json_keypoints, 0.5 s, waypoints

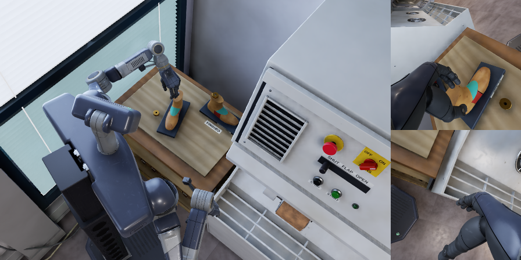R 223 -270 238, -42 0 -91, 91 0 -42, 96, tips 15 -12 123, 21 106 124, 4 106 125, -13 107 122, -28 104 102. L 478 319 190, 0 0 -100, -7 100 0, 42, tips 15 -19 124, 24 -75 125, 6 -76 125, -10 -40 66, -21 -39 60. Base. Camera -112 -570 1666, 33 38 -86, 81 -59 6
{"right": {"points": [273.6, -270.3, 347.0, 170.3, -269.9, 262.8, 275.3, -270.2, 213.7], "thumb": [14.9, -12.0, 123.1], "index": [21.1, 105.7, 124.2], "middle": [3.9, 106.3, 125.3], "ring": [-12.5, 106.7, 121.6], "little": [-28.2, 104.4, 102.2]}, "left": {"points": [478.3, 319.1, 309.5, 476.4, 349.5, 189.4, 480.5, 287.8, 189.6], "thumb": [15.1, -18.9, 124.3], "index": [23.6, -75.4, 125.2], "middle": [6.2, -75.9, 125.5], "ring": [-10.1, -40.0, 66.0], "little": [-21.3, -38.9, 59.5]}, "base": [0.0, 0.0, 0.000]}

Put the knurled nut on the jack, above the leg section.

{"right": {"points": [272.5, -270.5, 347.4, 169.8, -270.0, 262.4, 275.3, -270.2, 214.1]}, "left": {"points": [449.6, 330.0, 299.0, 458.4, 360.9, 179.0, 440.4, 299.2, 179.0], "thumb": [15.1, -16.7, 124.5], "index": [23.8, -76.3, 125.1], "middle": [6.2, -76.7, 125.1], "ring": [-9.9, -40.2, 66.1], "little": [-21.5, -39.2, 58.7]}, "base": [-0.2, 0.3, 0.000]}
